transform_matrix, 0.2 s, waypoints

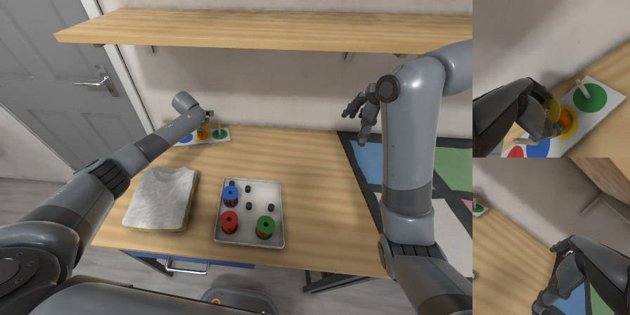R 556 -252 1092, 0 0 -100, 100 0 0, 96, tips 17 -13 122, 29 106 123, 6 107 125, -18 107 121. L 754 273 862, 1 0 -100, -99 -16 -1, 36, tips 16 -20 123, 26 -72 125, 6 -72 124, -14 -43 56. Base. Head 9 49. Camera 127 11 1402, 65 10 -75, 15 -99 0
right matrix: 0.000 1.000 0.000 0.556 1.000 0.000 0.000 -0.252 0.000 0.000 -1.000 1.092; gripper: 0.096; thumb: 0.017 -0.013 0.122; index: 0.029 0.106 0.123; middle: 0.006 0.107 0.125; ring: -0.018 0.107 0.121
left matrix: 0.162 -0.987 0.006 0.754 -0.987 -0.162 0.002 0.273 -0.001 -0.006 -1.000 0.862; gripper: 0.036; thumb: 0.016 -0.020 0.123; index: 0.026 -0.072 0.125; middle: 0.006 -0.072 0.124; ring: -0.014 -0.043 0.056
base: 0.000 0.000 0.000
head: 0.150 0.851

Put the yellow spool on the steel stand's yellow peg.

left matrix: 0.162 -0.987 0.004 0.754 -0.987 -0.162 0.002 0.274 -0.002 -0.005 -1.000 0.862; gripper: 0.035; thumb: 0.016 -0.019 0.123; index: 0.026 -0.073 0.125; middle: 0.006 -0.073 0.124; ring: -0.013 -0.043 0.056
base: 0.000 0.000 0.001
head: 0.153 0.851
